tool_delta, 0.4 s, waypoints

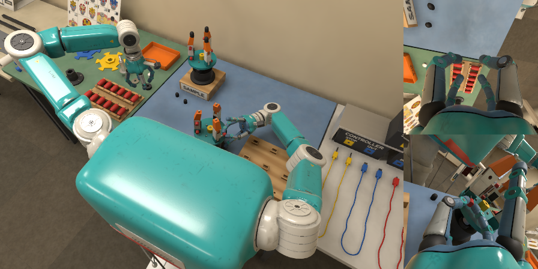R 77 813 566, -89 -1 -46, -46 4 89, 8, tips 0 -11 123, 85 0 118, 0 10 123, -84 0 118. L -252 708 744, 0 100 0, 43 0 -90, 44, tips 0 29 123, 29 0 123, 0 -29 123, -29 0 123. Base. Camera 932, -2 82 57, 100 2 0

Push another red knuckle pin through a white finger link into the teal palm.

R499499514500500500492t500508496i501500500m500487493r499500500 L500500500500500500501t500500500i500500500m500500500r500500500 B500500500
